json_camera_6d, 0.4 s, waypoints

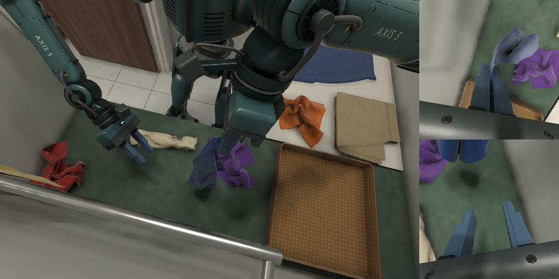R -185 41 547, 54 72 45, -24 64 -73, 35. L 26 11 324, -24 64 73, 11 -73 67, 2. Base. Camera 1530, 5 -36 -93
{"right": {"position": [-0.185, 0.041, 0.547], "rotation": [0.809, -0.285, -0.515, -0.241, 0.638, -0.731], "gripper": 0.035}, "left": {"position": [0.026, 0.011, 0.324], "rotation": [-0.964, -0.244, -0.110, 0.109, -0.733, 0.672], "gripper": 0.002}, "base": [0.000, 0.000, 0.000]}

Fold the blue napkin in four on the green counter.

{"right": {"position": [-0.185, 0.041, 0.547], "rotation": [0.809, -0.286, -0.515, -0.240, 0.639, -0.731], "gripper": 0.035}, "left": {"position": [0.022, 0.010, 0.323], "rotation": [-0.967, -0.032, -0.254, -0.138, -0.770, 0.623], "gripper": 0.000}, "base": [-0.001, 0.000, 0.000]}
